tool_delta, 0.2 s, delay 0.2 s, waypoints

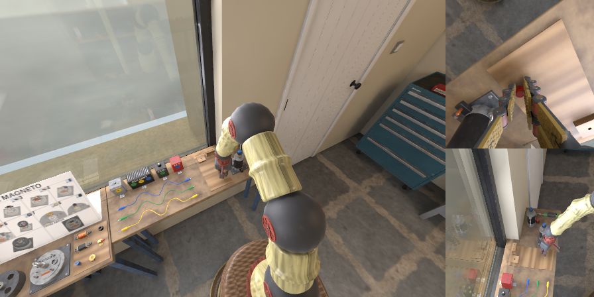R 7 923 578, 1 98 18, -100 0 6, 15. Camera 952, 0 76 65, 100 0 0

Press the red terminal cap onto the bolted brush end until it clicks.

R507475462497500480492
